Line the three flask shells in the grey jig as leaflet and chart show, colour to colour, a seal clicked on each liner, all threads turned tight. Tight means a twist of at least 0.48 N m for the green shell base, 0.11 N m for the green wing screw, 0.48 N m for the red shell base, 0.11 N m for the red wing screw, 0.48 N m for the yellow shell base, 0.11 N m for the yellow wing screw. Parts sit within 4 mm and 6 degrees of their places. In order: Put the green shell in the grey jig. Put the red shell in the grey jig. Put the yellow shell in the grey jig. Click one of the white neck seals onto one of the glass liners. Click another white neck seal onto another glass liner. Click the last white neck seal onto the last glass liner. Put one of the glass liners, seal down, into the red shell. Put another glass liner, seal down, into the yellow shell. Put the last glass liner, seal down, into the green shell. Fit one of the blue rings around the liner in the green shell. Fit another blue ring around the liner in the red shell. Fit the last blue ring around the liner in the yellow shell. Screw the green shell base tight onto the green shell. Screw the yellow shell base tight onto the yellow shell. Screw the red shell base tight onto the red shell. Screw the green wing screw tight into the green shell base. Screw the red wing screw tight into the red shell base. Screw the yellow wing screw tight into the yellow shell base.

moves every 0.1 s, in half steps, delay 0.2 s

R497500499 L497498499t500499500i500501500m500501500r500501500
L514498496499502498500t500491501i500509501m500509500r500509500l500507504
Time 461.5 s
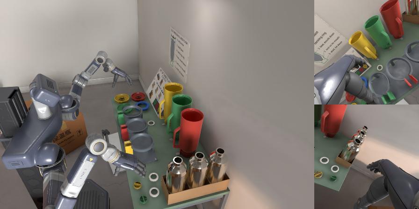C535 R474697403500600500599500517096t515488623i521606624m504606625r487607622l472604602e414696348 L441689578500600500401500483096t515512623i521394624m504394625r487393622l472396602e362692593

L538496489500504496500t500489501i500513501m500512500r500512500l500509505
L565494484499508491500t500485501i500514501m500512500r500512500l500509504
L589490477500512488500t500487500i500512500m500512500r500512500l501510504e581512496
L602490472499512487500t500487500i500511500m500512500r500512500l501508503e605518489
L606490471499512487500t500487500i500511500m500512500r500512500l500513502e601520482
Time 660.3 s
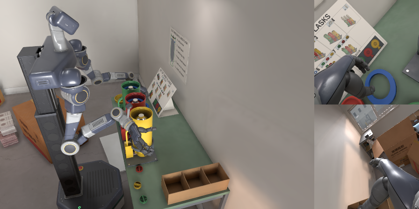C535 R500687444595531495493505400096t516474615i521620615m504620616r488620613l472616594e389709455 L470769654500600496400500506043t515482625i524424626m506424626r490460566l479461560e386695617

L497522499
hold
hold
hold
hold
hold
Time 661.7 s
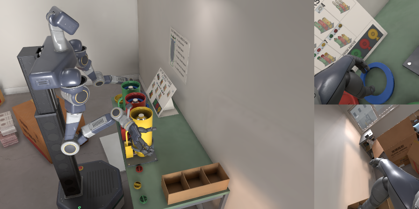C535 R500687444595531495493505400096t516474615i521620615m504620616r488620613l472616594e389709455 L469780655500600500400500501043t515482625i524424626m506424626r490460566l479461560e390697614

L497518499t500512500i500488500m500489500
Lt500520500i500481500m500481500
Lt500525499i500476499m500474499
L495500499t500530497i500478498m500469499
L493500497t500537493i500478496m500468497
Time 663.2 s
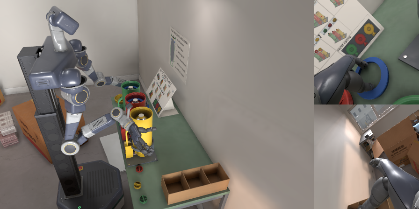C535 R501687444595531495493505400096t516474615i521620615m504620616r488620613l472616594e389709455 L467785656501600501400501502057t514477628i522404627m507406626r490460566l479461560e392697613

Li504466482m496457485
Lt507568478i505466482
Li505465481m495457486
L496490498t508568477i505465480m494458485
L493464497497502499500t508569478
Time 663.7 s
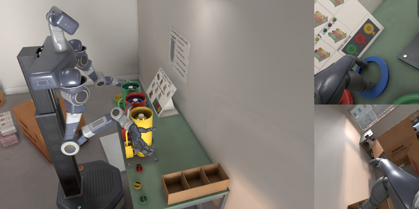C535 R500687444595531495493505400096t516474615i521620615m504620616r488620613l472616594e389709455 L466785656500600501400500502057t516475627i522402627m508404627r490460566l479461560e392697613

L497430495495506499500m493459486
L503400486495510499500t506570478i506466481m493459486e456498512
L513386476496514500500m492459486e466492518
L524384467497516502500e485486521
L533386462497518502500t506571478
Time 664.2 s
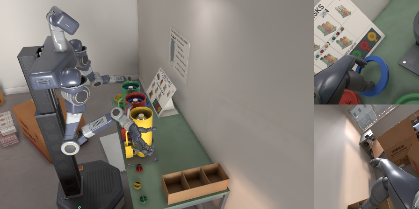C535 R501687444595531495493505400096t516474615i521620615m504620616r488620613l472616594e389709455 L467772654501600498400501506057t519472627i523399626m508402626r490460566l479461560e383698614

L538390454497520502500i507468482m491460486
L540394446497520502500i507469482
L539400440497520502500m490461485
L537404434497518499500i507470483e524474525
L538410424499518498500i507471483m489461485
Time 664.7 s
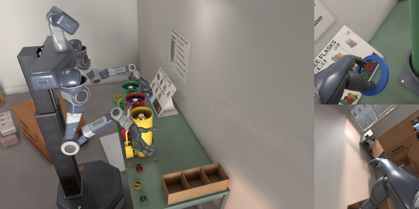C535 R501687444595531495493505400096t516474615i521620615m504620616r488620613l472616594e389709455 L475742643499600495403500523057t520471627i523398625m508401627r490460566l479461560e383693619

L537416417502516499500
L534420412502516499500i508471483m488461485
L530424405502516499500
L525426401501516497500m488461485e537478508
L518430401501514497500t507571477e539476507
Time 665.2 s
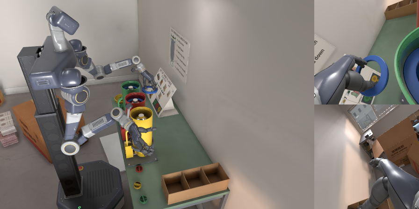C535 R501687444595531495493505400096t516474615i521620615m504620616r488620613l472616594e389709455 L486718622498600496408500539057t519472627i522398625m507402627r490460566l479461560e391687624

L512432400502514499500i509470483m487461485e543476505
L507434395502514499500i509471483e547476500
L501438392499514498500t506571477e547476497
L496442391499514498500i510470483
L488448391500514500500t505571477
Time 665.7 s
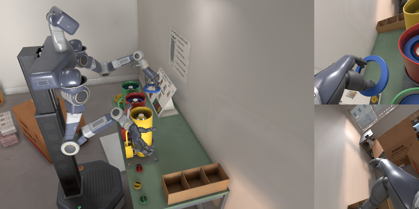C535 R501687444595531495493505400096t516474615i521620615m504620616r488620613l472616594e389709455 L491699595499600498414500551057t520472627i522398626m507402626r490460566l479461560e402681625

L482456387500514500500m486461486
L478464385500514500500t506571477
L477468383500514500500i511470482e553478475
L473474381500512500500e553478471
L469480381499512498500e554482461
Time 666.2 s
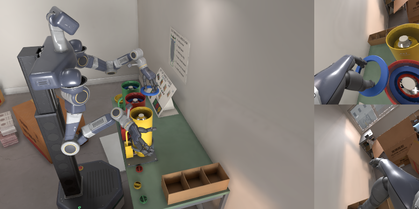C535 R501687443595531495493505400096t516474615i521620615m504620616r488620613l472616594e389710455 L487686564499600499422500562057t519472627i522398626m507402626r490460566l479461560e416676621

L467486382499512498500i512470482m485461485e552486455
L467494387501512497500e550486451
L469506397502510499500
L475520415500508500500
L482536443500506500500
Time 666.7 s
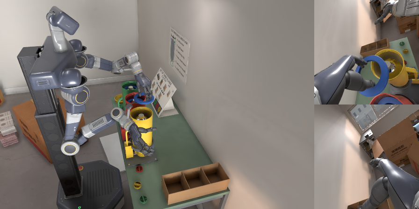C535 R501687443595531495493506400096t516474615i521620615m504620616r488620613l472616594e389709455 L479681532500600500430501571057t520472627i523398626m507402626r490460566l479461560e430670610

L489540469t506571478i513469482
L493524488
Lt505571478
Lm485461486
Li512470482
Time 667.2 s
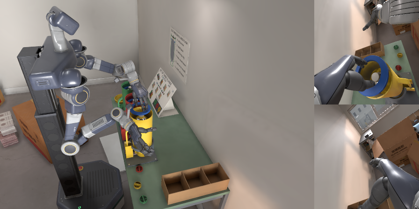C535 R501687443595531495493506400096t516474615i521620615m504620616r488620613l472616594e389709455 L475689518500600500433500574057t520471627i524398625m506402626r490460566l479461560e434673602

Lt503572478m485462485
Lt503572478m485462485
L497498502t502572478i511471482
Lm486462485
L497500502
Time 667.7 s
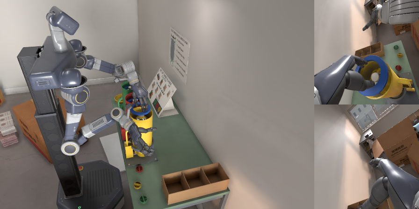C535 R501687443595531495493506400096t516474615i521620615m504620616r488620613l472616594e389709455 L475689518500600500433500574056t519471627i524398625m506401626r490460566l479461560e434673602

Lt503572477i510470482
Li510470482
Li510470482m487462485
Li510470482
Lt504572478i510470483
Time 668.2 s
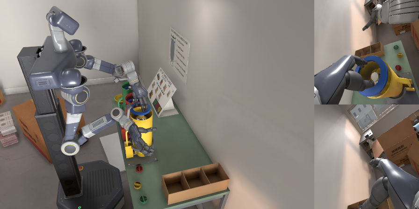C535 R501687443595531495493506400096t516474615i521620615m504620616r488620613l472616594e389709455 L475689518500600500433500574056t518471627i524398625m505401626r490460566l479461560e433674603

Lt505572478
Lt506572478m488462486
L498502501i509470483
L504520500501500497500t506572478i509471483
L509538499502500496500t506572477
L505546501m489462485
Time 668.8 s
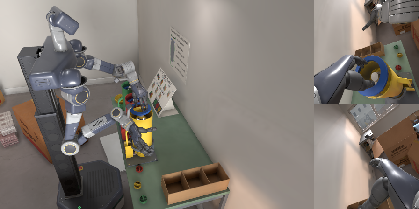C535 R501687443595531495493506400096t516474615i521620615m504620616r488620613l472616594e389709455 L475690518500600500433500574056t519471627i524398625m505401626r490460566l479461560e433674603

L501548502i508471483
L498550501t504572477e480522505
L497548499
L498540501i508471483
L498530501m490461486
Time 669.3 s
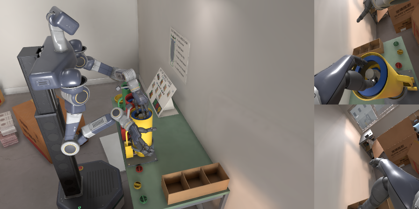C535 R501687443595531495493506400096t516474615i521620615m504620616r488620613l472616594e389710455 L477703518502600501433500574056t519471627i524398626m505402626r490460566l479461560e429680603

L498514501t504571477
Lt505571478i507470483
L497502499
Lt506571478m491461486
Li507470483
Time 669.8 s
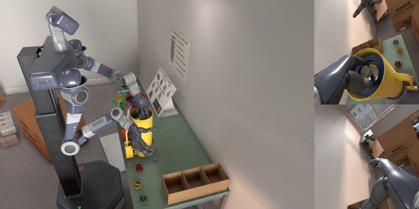C535 R500687443595531495493506400096t516474615i521620615m504620616r488620613l472616594e389710455 L477708519502600501433500574056t519471627i524398626m505402626r490460566l479461560e426683603

hold
L499502498t505552491i507491496m494491499
L502502496t504542493i506501497m495495500
L505502492t503538493i506504497m495498500
L507502491t501530494i504496496m497493500
L505502492t497521500i498489500m501493499r500500499l500500499
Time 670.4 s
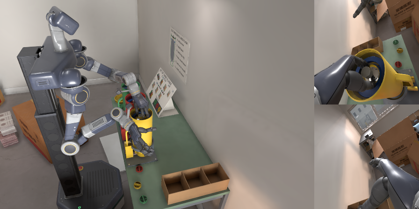C535 R501687443595531495493506400096t516474615i521620615m504620616r488620613l472616594e389710455 L477708518502600501433501574056t520478628i525405627m505408627r490460566l479461560e426683603

L503500493t495513502i496493502m502500499r500500498l500500498
L502500496t496504500i497502500m502507498
Lt497498498i498503498m501512499r500500498
L502502499
L501500497t499499499r499500498l500500499
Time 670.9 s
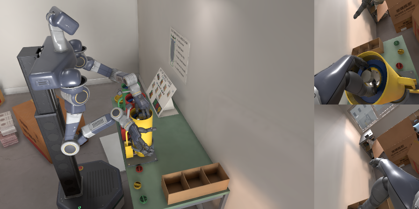C535 R500687443595531495493506400096t516474615i521620615m504620616r488620613l472616594e389710455 L479708516502600501433501574061t517489626i524411627m505414625r491460565l479461558e428682601

L499492498i500499500
L497466499
L497440499t500494500i500504500m500505500
L497430499t500493500i500506500m500505500e529462501
L496440500t499499500i501501500m501500501r500500504l501500503
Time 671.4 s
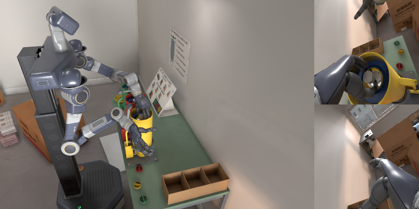C535 R501687443595531495493506400096t516474615i521620615m504620616r488620613l472616594e389710455 L480705515502600501433500574055t516487624i523413626m506422625r490460563l478461557e430681601

L497468502t499501500i501505500m501497500
L498490501i500505500r500500502l500500502
Lm500499500r500500501
L498498504t500504500i500498500m500495500
L502494527504498495500t500508500i500493500m500492500
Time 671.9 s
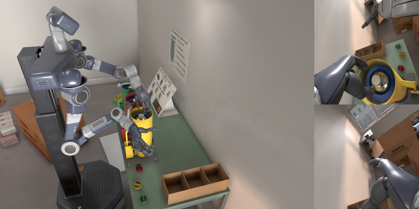C535 R501687443595531495493506400096t516474615i521620615m504620616r488620613l472616594e389710455 L480694516502600501433500574048t515484624i524420626m507422625r490460566l479461560e434674600

L508488553508494490500i500493500l501500500
L515486584511490487500
L520488607514488485500
L519494617516488484500e455496562
L517498618517490485500e448498561
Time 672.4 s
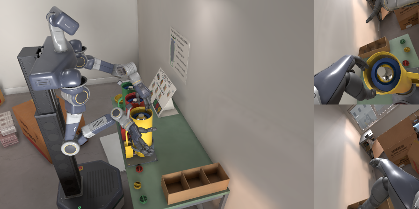C535 R501687443595531495493506400096t516474615i521620615m504620616r488620613l472616594e389710455 L482692526508599506430501571062t515492625i524415626m507414625r490460566l479461560e431674606

L517504618515490486500e441504554
L515512619512490488500e433510547
L511518619509492492500
L507526617508492493500
L502532617504492495500
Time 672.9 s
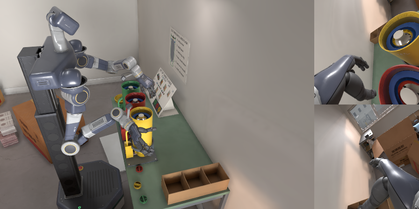C535 R501687443595531495493506400096t516474615i521620615m504620616r488620613l472616594e389710455 L488692560520596521423502564063t515492625i524415626m507414625r490460566l479461560e415675622

L497534616502492496500e423520520
L491536615500492500500e426516516
L485538616497494502500e431514509
L476542612495494503500e432516503
L467544608493492504500e434516499
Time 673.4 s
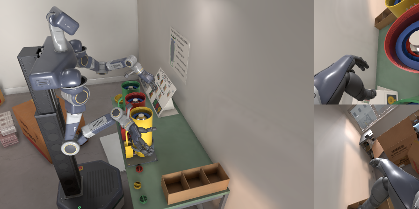C535 R501687444595531495493505400096t516474615i521620615m504620616r488620613l472616594e389710455 L489701592522594525419503558063t515492625i524415626m507414625r490460566l479461560e394681629

L456546598489492504500e438518493
L446550588487492505500e438520486
L436560576487494505500e438524479
L428568564487494505500
L426578551486492504500
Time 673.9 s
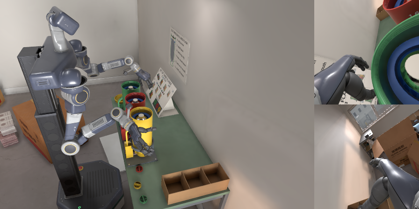C535 R501687444595531495493505400096t516474615i521620615m504620616r488620613l472616594e389710456 L479714621516597518415505552063t515492625i524415626m507414625r490460566l479461560e376686627

L425586542488492503500
L429594533488492503500
L432598527488492503500e468526454
L433600521487492501500e474522457
L437602519488492500500e484522458
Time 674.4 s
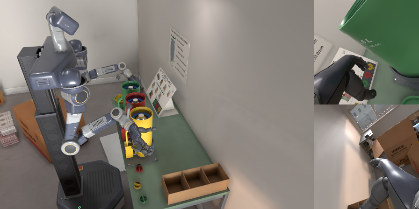C535 R500687444595531495493505400096t516474615i521620615m504620616r488620613l472616594e389710456 L460737634513599506411509545063t515492625i524415626m507414625r490460566l479461560e361696615

L444606515489492497500e497522464
L452606510489492497500e506518475
L467590503495494499500
L479566501497496499500
L491534501
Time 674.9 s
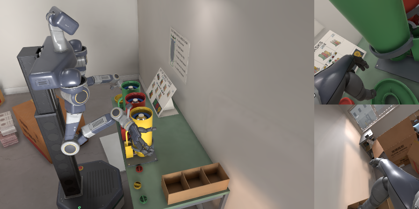C535 R500687444595531495493505400096t516474615i521620615m504620616r488620613l472616594e389710456 L444766639514599495408515537063t515492625i524415626m507414625r490460566l479461560e358701605

L496510498
hold
hold
hold
hold
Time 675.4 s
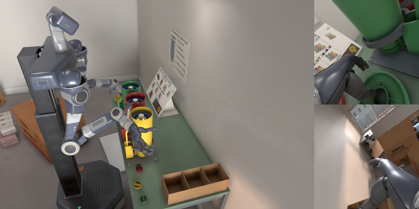C535 R501687444595531495493505400096t516474615i521620615m504620616r488620613l472616594e389710456 L441775639515599494408516535063t515492625i524415626m507414625r490460566l479461560e360703603

hold
hold
L501498497
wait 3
L500514500
L500530500
L500534500
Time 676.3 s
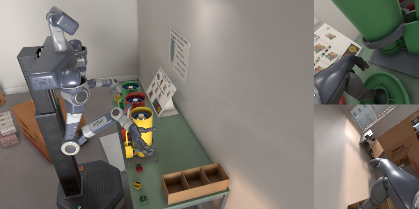C535 R501687444595531495493505400096t516474615i521620615m504620616r488620613l472616594e389710456 L441775639514599494408515535063t515492625i524415626m507414625r490460566l479461560e360703603

L499530498
L497518499502500499500
hold
hold
Lt500495500i500504500m500504500
